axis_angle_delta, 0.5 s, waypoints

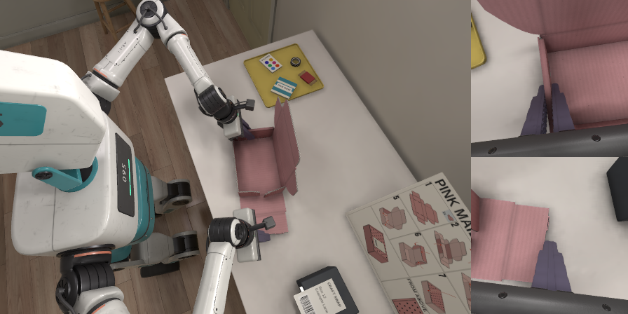R 473 -206 29, 40 -5 -91, -10 -99 1, 0. L 505 145 33, 41 -3 -91, -9 -100 -1, 9. Base. Camera 400 -265 863, 4 38 -93, 98 -20 -4

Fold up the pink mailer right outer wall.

right position: 0.5 4.1 1.2; rotation: 0.99 -0.09 0.05 9.9
left position: -0.2 -0.2 -0.9; rotation: -0.15 0.64 -0.75 0.9; gripper: 0.6
base: 0.0 0.0 0.0
